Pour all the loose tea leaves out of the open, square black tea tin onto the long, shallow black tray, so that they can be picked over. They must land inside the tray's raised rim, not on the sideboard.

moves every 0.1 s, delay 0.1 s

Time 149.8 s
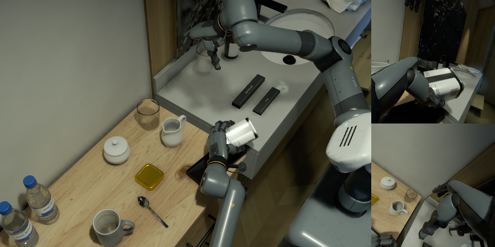C551 R511701471501600500420501559096t517487622i529606624m506607625r482607621e607700473 L542767451562548562546543422069t517498624i527413625m506413625r484412621e514779315

L495499497504500491500
L494499497504500491500
L494499497505500491500
L494499497505500491500
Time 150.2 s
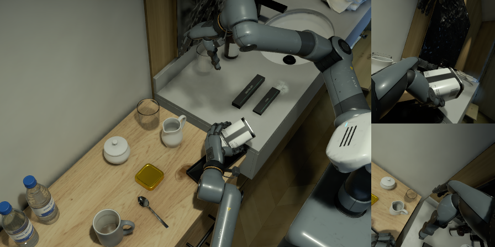C551 R511701471501600500420501559096t517487622i529606624m506607625r482607621e607700473 L540767449567535565551541425069t517498624i527413625m506413625r484412621e515780312

L494500497504500490500
L494500498504500490500
L494500498504500491500
L496500497503500493500
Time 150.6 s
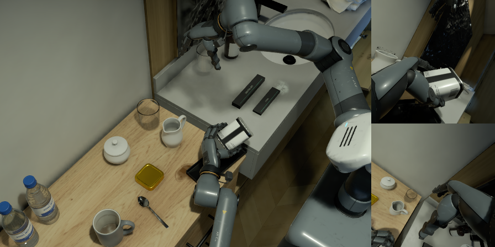C551 R511701471501600500420501559096t517487622i529606624m506607625r482607621e607700473 L537766448571521567557538427069t517498624i527413625m506413625r484412621e515780310

L497500498503500494500
L498500499
hold
hold
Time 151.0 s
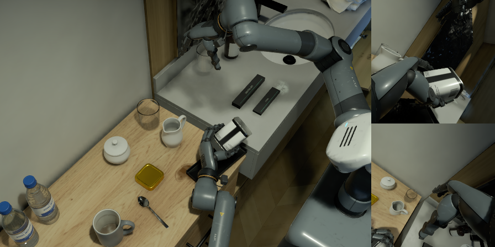C551 R511701471501600500420501559096t517487622i529606624m506607625r482607621e607700473 L536766448573512568560536429069t517498624i527413625m506413625r484412621e515780309

hold
hold
hold
hold
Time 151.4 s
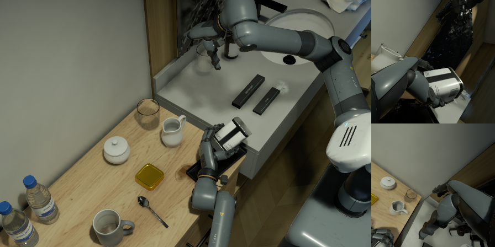C551 R511701471501600500420501559096t517487622i529606624m506607625r482607621e607700473 L536766448573512568560536429069t517498624i527413625m506413625r484412621e515780309

hold
L502500501498500503500
L505499502497500506500
L507499502496500510500
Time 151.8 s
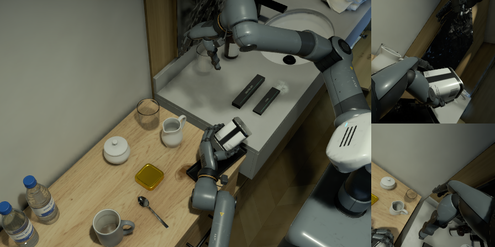C551 R511701471501600500420501559096t517487622i529606624m506607625r482607621e607700473 L536766448572514567560536428069t517498624i527413625m506413625r484412621e515780310

L508499503495500512500
L509499504494500514500
L510500504493500516500
L510501504493500516500
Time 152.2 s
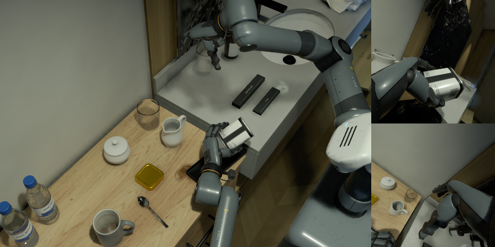C551 R511701471501600500420501559096t517487622i529606624m506607625r482607621e607700473 L539766449569528566554540426069t517498624i527413625m506413625r484412621e515780312

L511500505492500516500
L511500505492500517500
L510499504493500517500
L510498504493500517500
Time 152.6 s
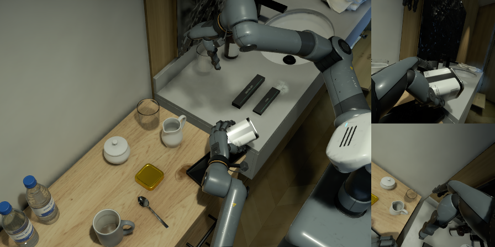C551 R511701471501600500420501559096t517487622i529606624m506607625r482607621e607700473 L544768451558554561543544421069t517498624i527413625m506413625r484412621e514779317

L510495504492500517500
L509492504492500517500
L508490503493500517500
L504489501493500517500
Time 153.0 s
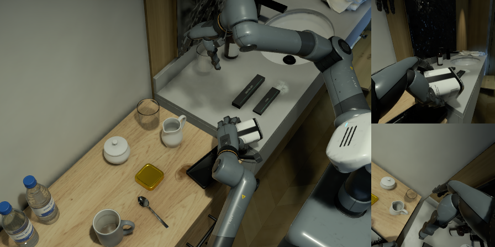C551 R511701471501600500420500559096t517487622i529606624m506607625r482607621e607700473 L547767453541574554531544416069t517498624i527413625m506413625r484412621e510776325

L501490499493500517500
L496489498493499517500
L492489496493499517500e482479517
L488489493493500517500
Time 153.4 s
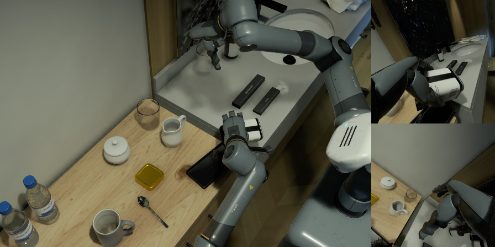C551 R511701471501600500420500559096t517487622i529606624m506607625r482607621e607700473 L547764452523585547522542412069t517498624i527413625m506413625r484412621e505769334

L483489491493500518500
L479488490493500517500
L475488488492500517500
L470488485492500517500
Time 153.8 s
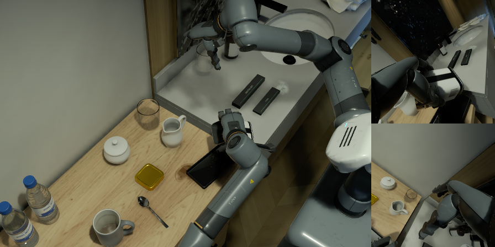C551 R511701471501600500420501559096t517487622i529606624m506607625r482607621e607700473 L539759449496593537511537408069t517498624i527413625m506413625r484412621e497759338

L465488483493501517500
L460489481493501517500
L457490479493501517500e479476480
L456491479493501516500
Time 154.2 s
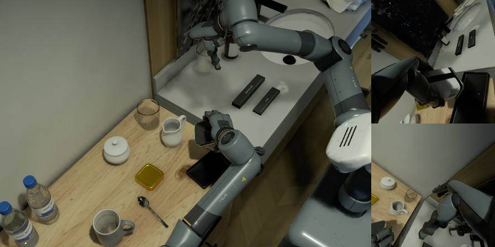C551 R511701471501600500420500559096t517487622i529606624m506607625r482607621e607700473 L523754441472592527502528404069t517498624i527413625m506413625r484412621e489750335

L454492479493501515500
L454494480493500515500
L453496480494500515500
L453497482494501514500
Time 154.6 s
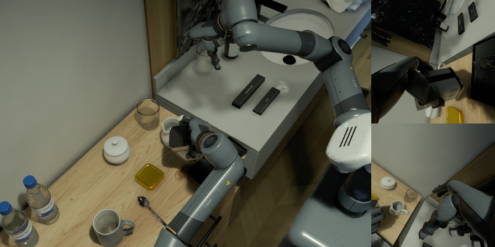C551 R511701471501600500420500559096t517487622i529606624m506607625r482607621e607700473 L502751432452586518495518402069t517498624i527413625m506412625r484412621e481741324

L452499482494501513500
L451502483495501513500e495485471
L450504485495501512500
L450505487496501511500
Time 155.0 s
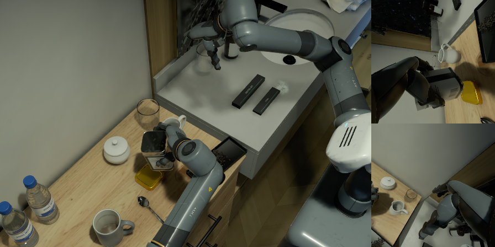C551 R511701471501600500420501559096t517487622i529606624m506607625r482607621e607700473 L480750424436575513491508401069t517498624i527413625m506412625r484412621e478735311

L450507489496501510500
L450510491497501508500
L450512492498501506500
L449514495499501503500
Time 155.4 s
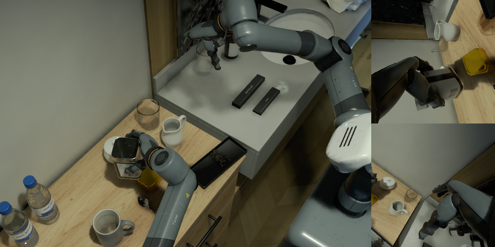C551 R511701471501600500420500559096t517487622i529606624m506607625r482607621e607700473 L458753419426566510488501401069t517498624i527413625m506412625r484412621e478732303

L450517497
L452521500
L454524502
L461525504
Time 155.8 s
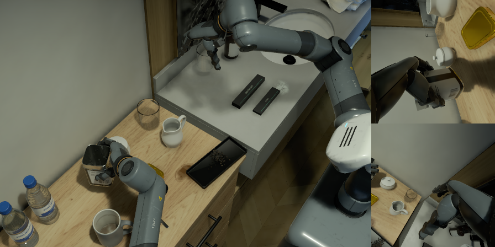C551 R511701471501600500420500559096t517487622i529606624m506607625r482607621e607700473 L436760418424564509487500401069t517498624i527413625m506412625r484412621e479732301

L467524505
L475521505
L480518505
L487514504
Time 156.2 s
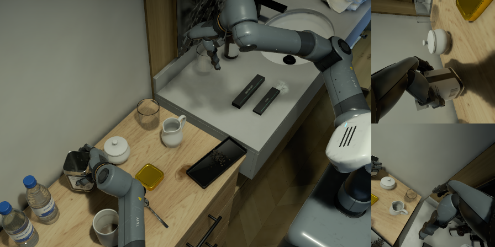C551 R511701471501600500420500559096t517487622i529606624m506607625r482607621e607700473 L421771419424564509487500401069t517498624i527413625m506412625r484412621e479735306

L492510503
L496505501
hold
L500500500500501500500
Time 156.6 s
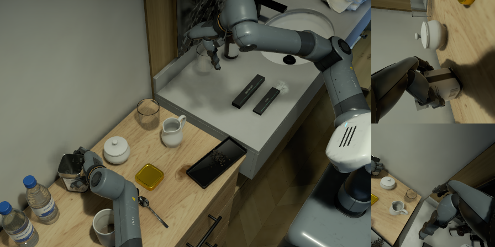C551 R511701471501600500420501559096t517487622i529606624m506607625r482607621e607700473 L416775421424564510487500401069t517498624i527413625m506412625r484412621e479737308

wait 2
Lt501486500i500508500m500504500r500502500
Lt500495500i500503500m500501500r500501500
Lt500501500i500499500m500499500r500499500
Lt500501500i500498500m500499500
Lt500501500i500498500m500498500r500498500
Lt500502500i500498500m500497500r500497500
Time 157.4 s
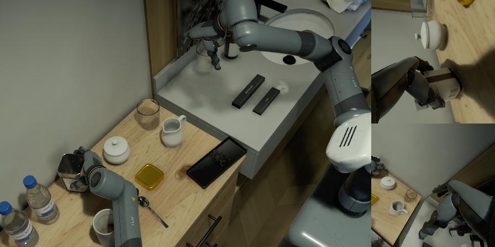C551 R511701471501600500420501559096t517487622i529606624m506607625r482607621e607700473 L416775421424564510486500401073t517500624i527411625m506411625r484411621e479737308

Lt500505500i501493500m500493500r499492500
Lt500510499i501491501m500487500r499490500
Lt500508499r499491500
Lt500503500i501494500r499493500
Li500496499m500498500
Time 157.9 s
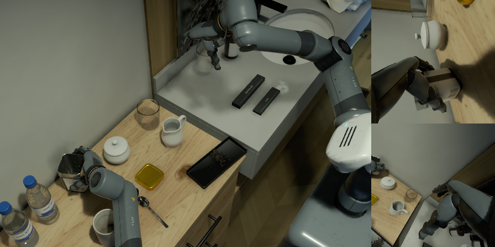C551 R511701471501600500420501559096t517487622i529606624m506607625r482607621e607700473 L416775421424564510486500401092t517509623i528402626m506399625r483401621e479737308

Lr500498500
L502498500
L507492498
L512484496e498491491
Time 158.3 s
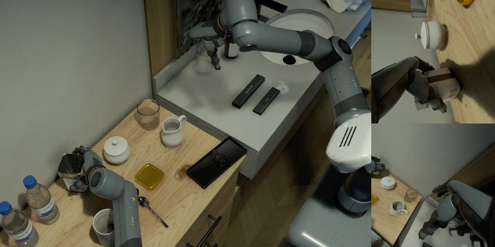C551 R511701471501600500420501559096t517487622i529606624m506607625r482607621e607700473 L416775421424564510486500401093t517508623i528400625m506397625r482398621e479737308

L518475495e497486488
L523468496t500502500i500495499m500498500r500498500
L525462496t500505499i501493498m500496500r500495500
L525459497m500496500
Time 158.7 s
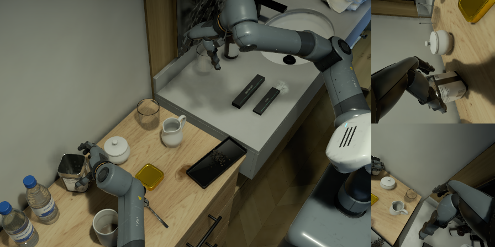C551 R511701471501600500420501559096t517487622i529606624m506607625r482607621e607700473 L424766419424564510486500401094t517509623i528400625m506397625r482397621e478732304

L523459497
L519461498
L515467498
L510474499
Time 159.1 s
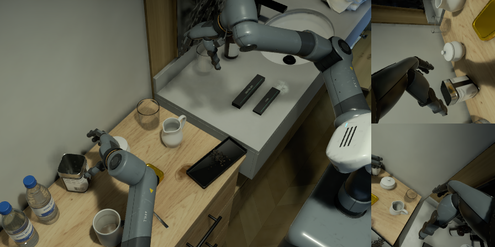C551 R511701471501600500420501559096t517487622i529606624m506607625r482607621e607700473 L434748418424564510486500401096t517513622i529394623m506393625r482393621e477725301

L505486500
L502496500
hold
hold
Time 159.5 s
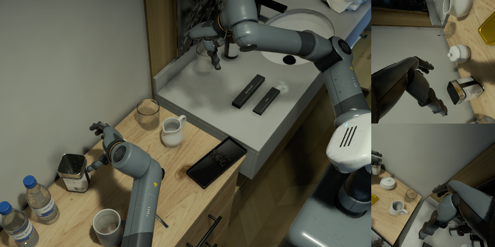C551 R511701471501600500420500559096t517487622i529606624m506607625r482607621e607700473 L436741417424564510487500401096t517513622i529394623m506393625r482393621e477722301

hold
hold
hold
hold
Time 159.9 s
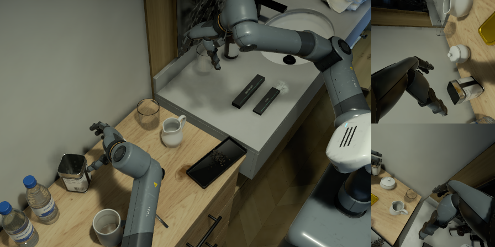C551 R511701471501600500420500559096t517487622i529606624m506607625r482607621e607700473 L436741417424564510487500401096t517513622i529394623m506393625r482393621e477722301

hold
hold
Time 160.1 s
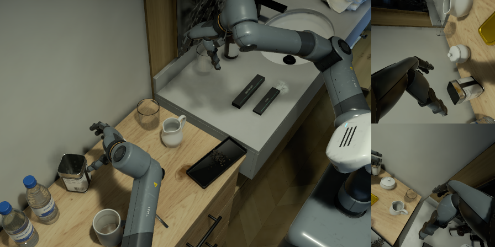C551 R511701471501600500420501559096t517487622i529606624m506607625r482607621e607700473 L436741417424564510487500401096t517513622i529394623m506393625r482393621e477722301

hold
hold
hold
hold
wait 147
done
